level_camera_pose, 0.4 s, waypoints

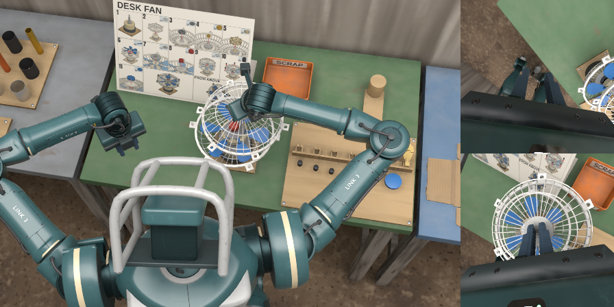R -18 1347 778, -23 89 40, 87 0 50, 8. L -314 1346 663, -1 100 1, 88 0 47, 29. Base. Camera 1574, -3 90 43, 100 4 0
R495837445477589540587500550008 L421836416499600501588500547029 B500500500

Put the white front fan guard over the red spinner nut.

R490843442475589539584500555000 L422837416
